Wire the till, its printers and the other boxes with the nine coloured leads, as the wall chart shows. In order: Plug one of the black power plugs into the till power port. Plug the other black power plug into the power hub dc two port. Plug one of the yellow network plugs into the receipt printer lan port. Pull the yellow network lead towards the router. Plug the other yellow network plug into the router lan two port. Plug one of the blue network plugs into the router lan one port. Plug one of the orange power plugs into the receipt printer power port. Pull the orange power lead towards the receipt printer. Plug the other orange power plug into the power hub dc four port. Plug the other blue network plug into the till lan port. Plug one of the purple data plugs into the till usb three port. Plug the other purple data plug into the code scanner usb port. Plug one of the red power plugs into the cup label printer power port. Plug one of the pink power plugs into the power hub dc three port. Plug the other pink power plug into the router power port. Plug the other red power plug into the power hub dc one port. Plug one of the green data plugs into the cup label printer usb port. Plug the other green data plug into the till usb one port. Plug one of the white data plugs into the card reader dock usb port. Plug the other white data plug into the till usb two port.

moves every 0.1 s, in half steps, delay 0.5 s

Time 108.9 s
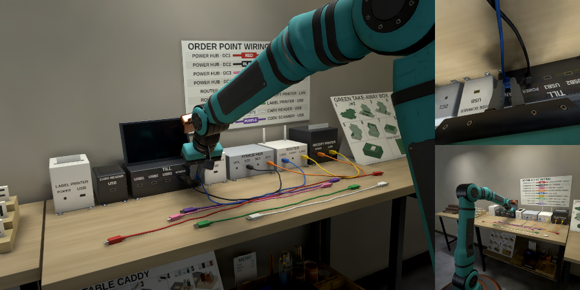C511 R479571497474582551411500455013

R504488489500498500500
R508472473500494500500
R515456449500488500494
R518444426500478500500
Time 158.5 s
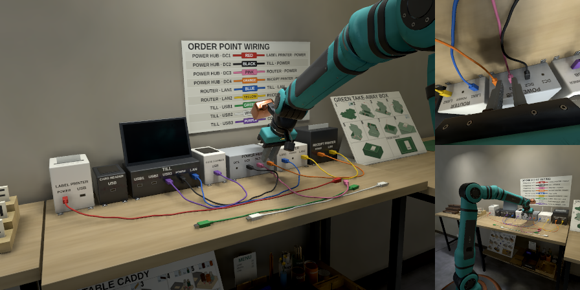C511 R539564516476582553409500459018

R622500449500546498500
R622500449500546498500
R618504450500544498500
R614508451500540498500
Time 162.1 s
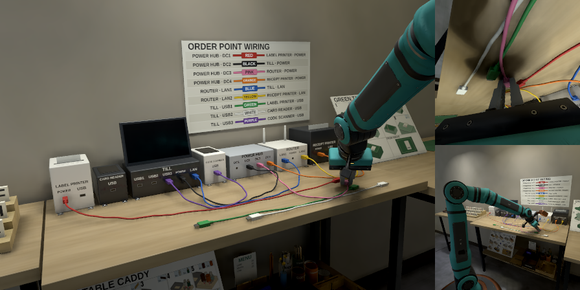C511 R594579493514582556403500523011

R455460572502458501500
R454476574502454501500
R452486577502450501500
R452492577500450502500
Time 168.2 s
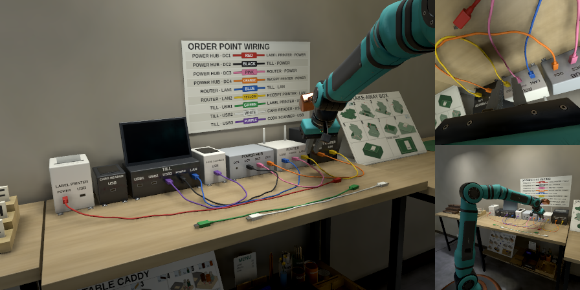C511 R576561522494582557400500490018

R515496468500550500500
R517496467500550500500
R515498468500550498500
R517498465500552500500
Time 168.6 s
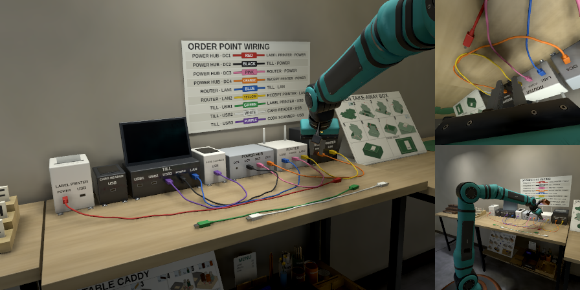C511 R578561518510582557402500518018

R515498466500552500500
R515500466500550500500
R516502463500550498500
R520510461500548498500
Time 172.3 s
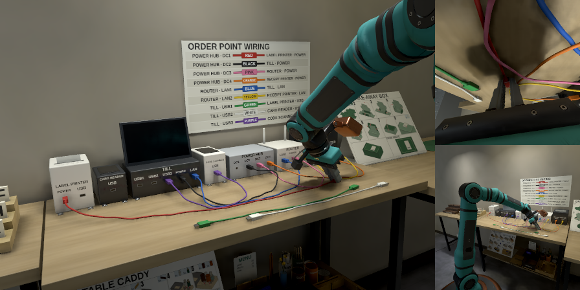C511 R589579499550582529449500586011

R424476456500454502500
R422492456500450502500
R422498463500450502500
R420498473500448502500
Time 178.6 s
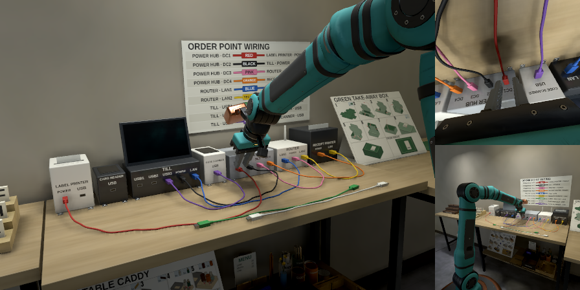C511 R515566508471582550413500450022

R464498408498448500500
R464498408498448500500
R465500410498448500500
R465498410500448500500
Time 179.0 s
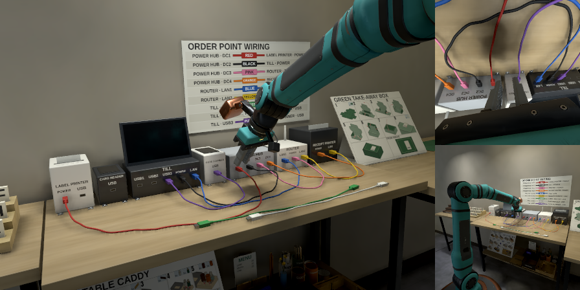C511 R513561492461582542427501431022

R464500408500448500500
R464500408500448500500
R464500408498448500500
R466498407498448500500
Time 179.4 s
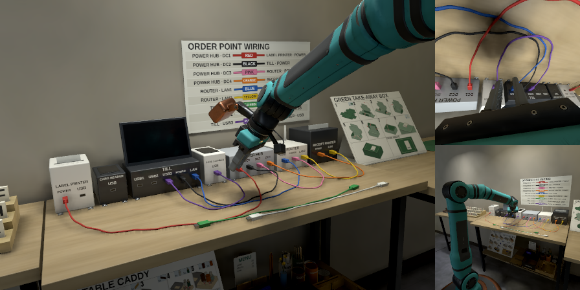C511 R508561478451582529449500414022

R467500409498448500500
R467500409498448500500
R467500409498448500500
R467502409498448500500
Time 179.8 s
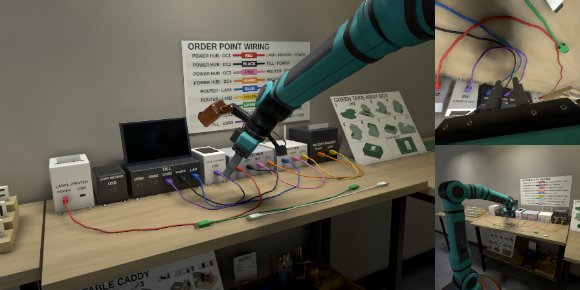C511 R502561464445582515475501403022

R467506411498450500500
R468516415498452500500
R472524424498456500500
R480528441500466500500
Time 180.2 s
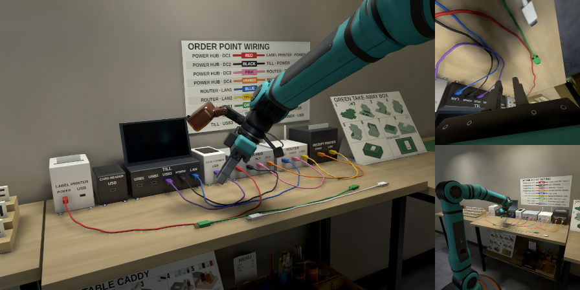C511 R497561450443582499503501400022

R486524458500476500500
R492514475500486500500
hold
hold
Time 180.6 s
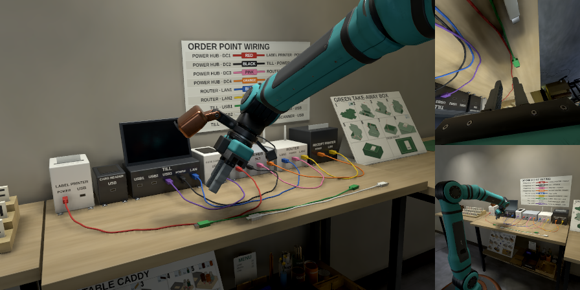C511 R492563436445582484529501404022

R501500498
hold
hold
hold
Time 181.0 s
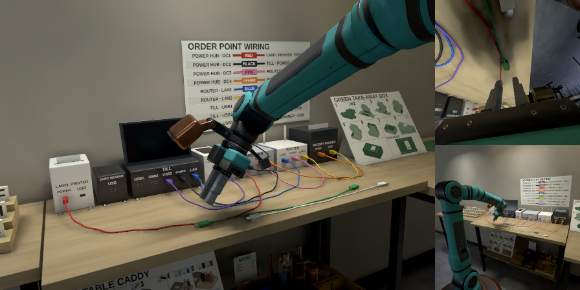C511 R490566430448582476542501409022

R497512497
R492526494
R490540494500498498500
R492546494
R497546497
R500542498500500500500
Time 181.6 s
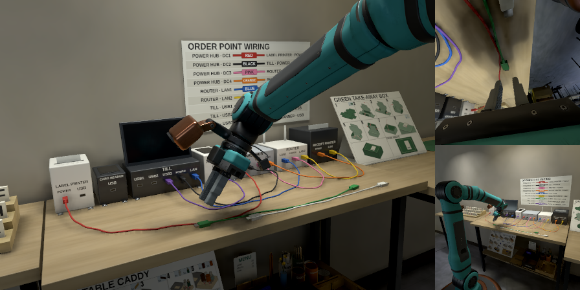C511 R490567429448582476543501410022

R501534498
R501524498
R501514498
hold
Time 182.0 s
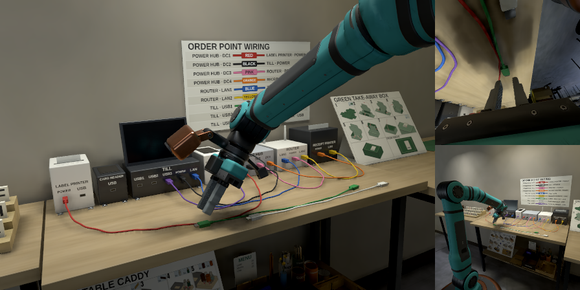C511 R488573429449582475543500410022

hold
R502502500500500500477
hold
hold
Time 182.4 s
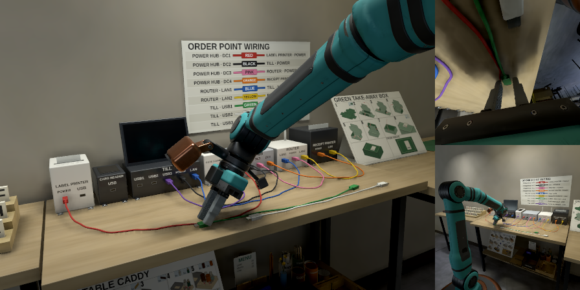C511 R488579428449582475543500410022

hold
hold
hold
R496484499500504500500
R490466500500508500500
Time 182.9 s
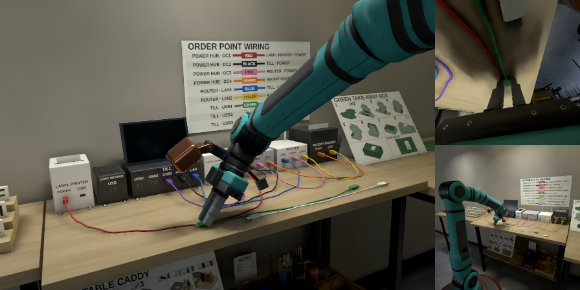C511 R488579429448582476543500410015

R478442503500520500500
R464428506500530500500
R449428510500538500500
R433438513500544500500
R420456516500548502500
R412472518500550502500
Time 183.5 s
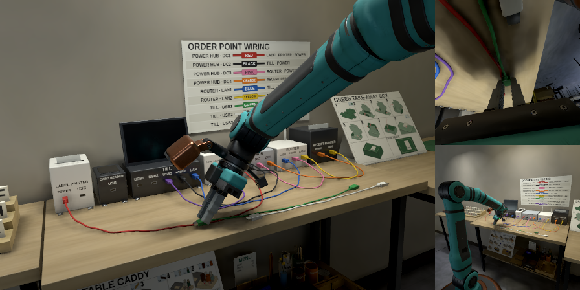C511 R487577429448582477541500409015

R406484520500550502500
R403490522502550501500
R401494523502548501500
R400496521502550501500
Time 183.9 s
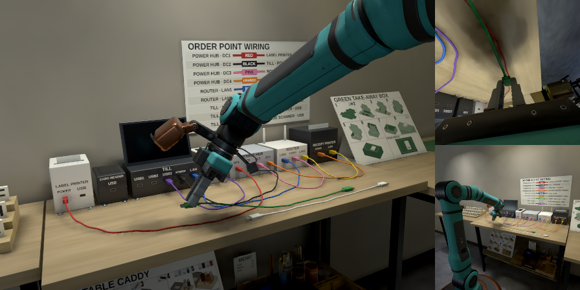C511 R479566430445582487522499402015

R402496521500550502500
R402494521500550502500
R402494521502548501500
R402494521502548501500
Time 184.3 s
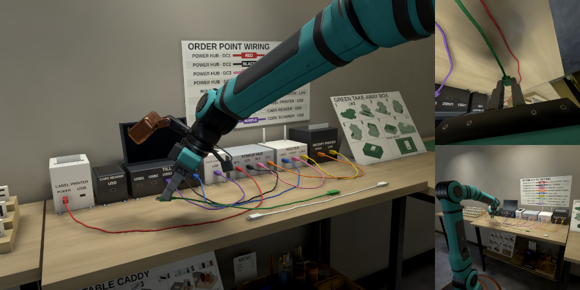C511 R464564434443582503495499400015

R402494521502550501500
R402494521500550502500
R402494521500550502500
R405494522500550502500
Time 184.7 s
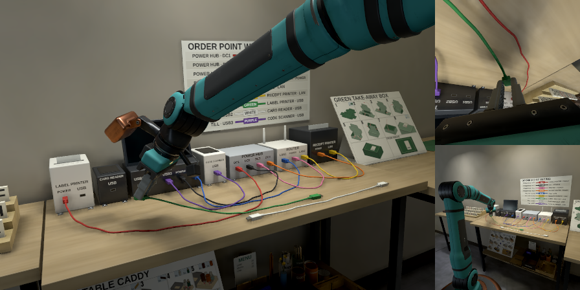C511 R449564437446582518468499405015

R409500523502550501500
R414506528502550501500
R424520534502548501500
R435530540500546500500
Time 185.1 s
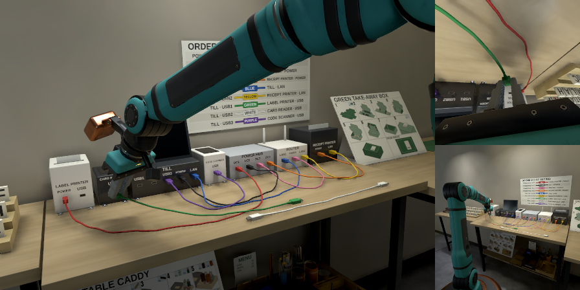C511 R433563440453582532444500417015

R448534541500540500500
R460528540500532500500
R475518533
R485508522500510502500
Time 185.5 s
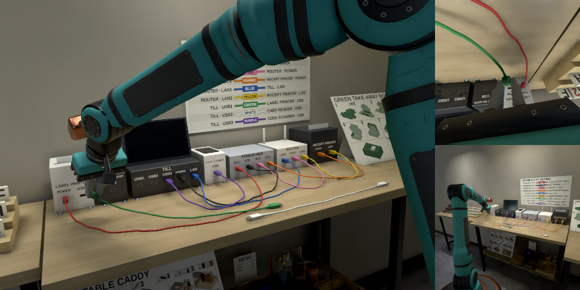C511 R418564444463582543424500435015

R493500512
hold
hold
R502498500
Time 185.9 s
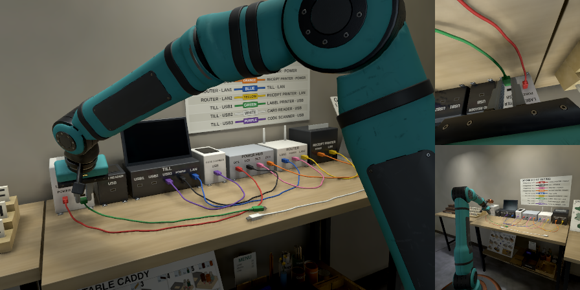C511 R409569451473582550412500452015

hold
hold
hold
hold
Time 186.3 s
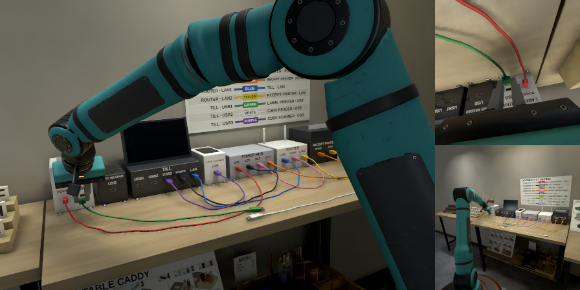C511 R408570453474582551411500455015

R504496499
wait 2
R503494512
R500494525500500498500
R497494531
R493496532
R491498531
R490498529
R491498525
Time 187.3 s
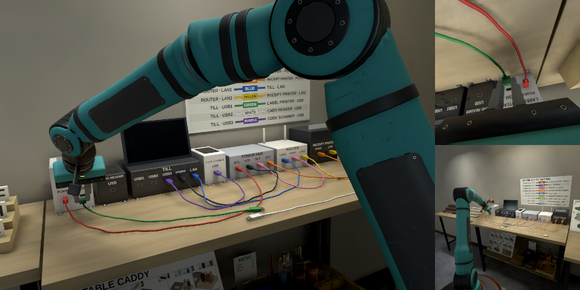C511 R408570454474582551411500455015

R493500522
R494500518502502501500
hold
hold
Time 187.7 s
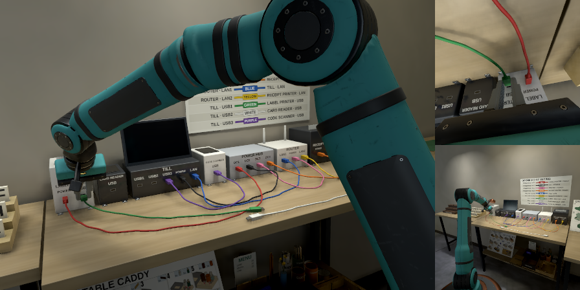C511 R406570459475583550411500455015

hold
R496500511
R497500513
R495500515
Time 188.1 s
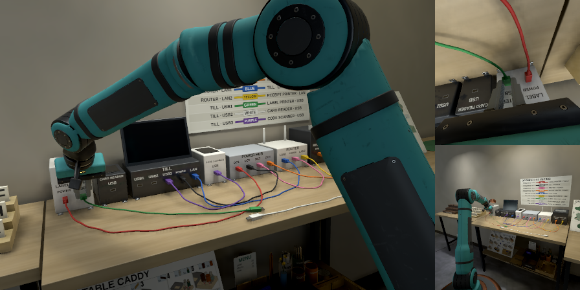C511 R405570461475583550411500455015

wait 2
R498498511
R501498504
R502496501
R505496497
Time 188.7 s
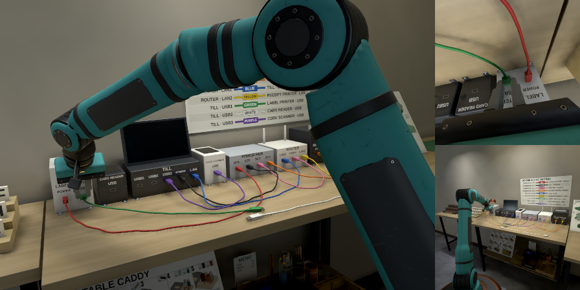C511 R405570461476583549411500455015

hold
hold
hold
R506494499502500500514
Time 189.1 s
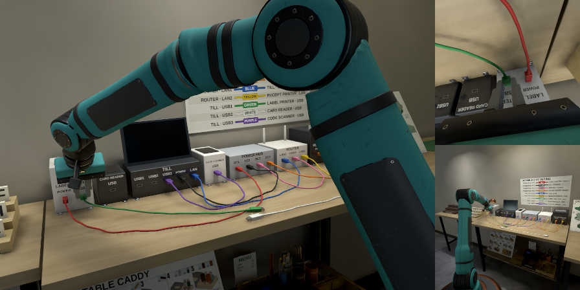C511 R405570461475583550411500455015

hold
hold
hold
R503496497
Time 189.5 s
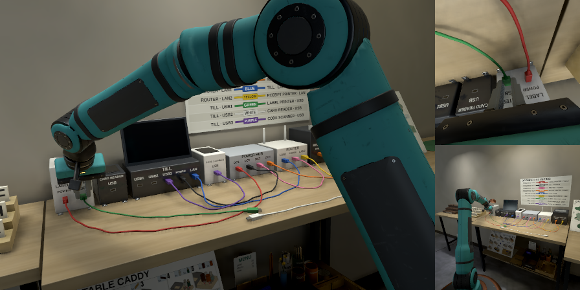C511 R405570461475583550411500455015

R511482487500504500500
R521466477500508500493
R540452462500518500500
R557448454500528500500
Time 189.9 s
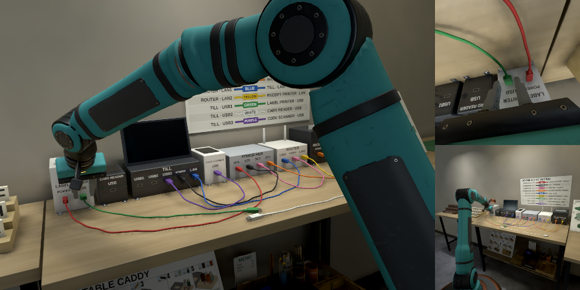C511 R406570461475582551411500455029

R574454456502538501500
R586466464502546501500
R595480474502550500500
R601488483500552500500
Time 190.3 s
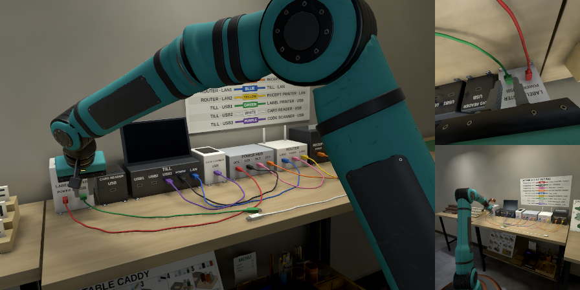C511 R407568459476582551410500457022

R604494488500552498500
R605496492500552500500
R605496494500552498500
R605498494500552500500
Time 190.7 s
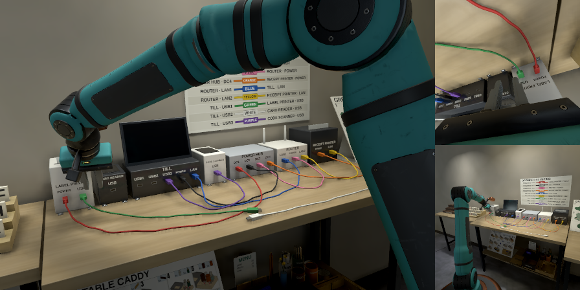C511 R419561452486582556403500476022

R605498494500552498500
R605498494500552498500
R605498494500552498500
R605500494500552498500
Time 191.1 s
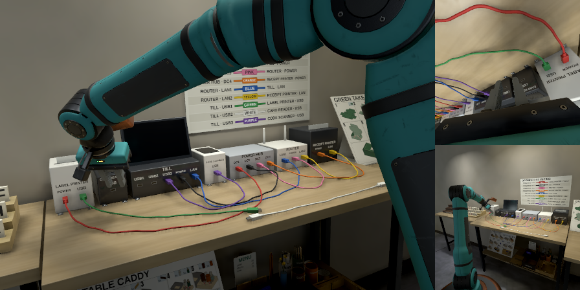C511 R434560451502582558400500504022

R605498492500550500500
R607496492500552500500
R607498492500552500500
R605498494500552498500
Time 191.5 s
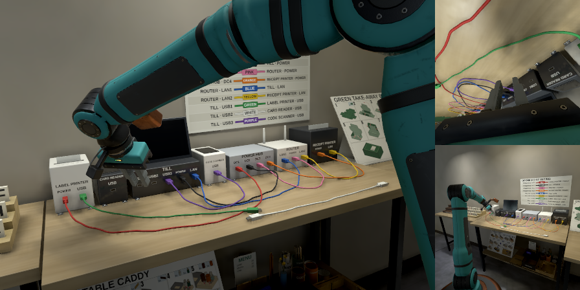C511 R450560450518582555405500532022

R605498494500552498500
R605498494498552499500
R605498492498552500500
R605498492500552500500
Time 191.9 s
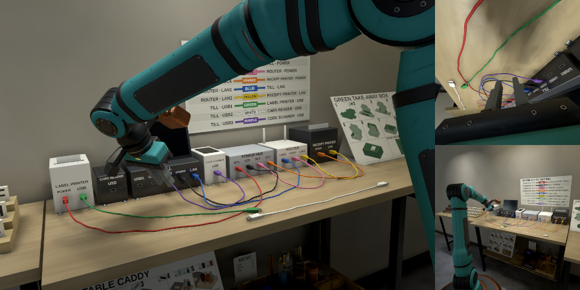C511 R467561449532582548418499557022

R603498493500552500500
R603498491500550498500
R603502491500552498500
R599506492500550498500
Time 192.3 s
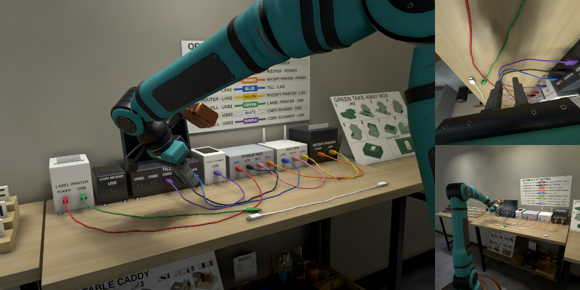C511 R483561448544582537437500577022

R591516493500550500500
R579524494500546500500
R560526494498538500500
R542522494498528499500
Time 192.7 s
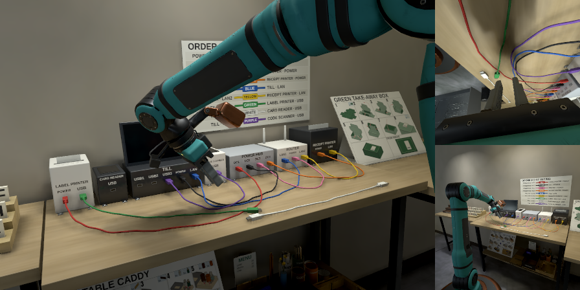C511 R499561448552582523460499592022

R524514497
hold
R506500499500502500500
hold
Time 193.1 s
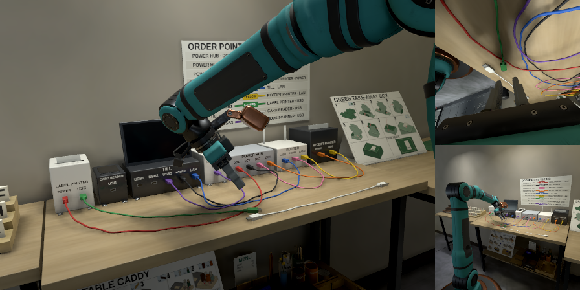C511 R513564447557582508486499599022

hold
R508512498502502500500
R512528497
R512542497500504502500
